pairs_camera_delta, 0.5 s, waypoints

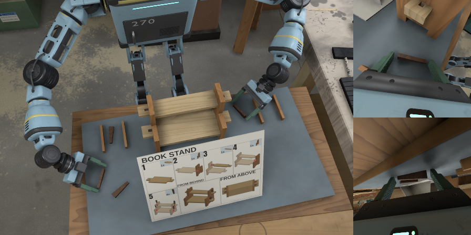R -297 230 1224, 73 45 52, 20 -86 46, 91. L 275 -36 1364, -62 68 39, -55 -74 40, 91. Base. Camera 1227, 0 -47 -88

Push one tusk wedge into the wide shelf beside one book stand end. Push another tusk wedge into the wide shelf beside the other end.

R: position x=-10 y=-20 z=-29 rotation rx=-11.5 ry=-12.5 rz=-11.2 | L: position x=+12 y=-21 z=-32 rotation rx=+12.5 ry=-3.2 rz=-12.0 | base forward=+0 left=+0 turn_left=+0.0
